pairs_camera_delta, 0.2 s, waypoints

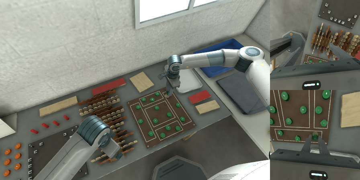R 229 15 963, 6 61 79, -28 -75 60, 28. L -110 254 626, 3 53 85, -76 -54 36, 128. Base. Camera 880, -3 -53 -85

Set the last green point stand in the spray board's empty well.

R: position x=-5 y=+11 z=+11 rotation rx=-0.3 ry=-0.1 rz=+0.1 grip=-10 | L: position x=+1 y=+0 z=+0 | base forward=+0 left=+0 turn_left=+0.0
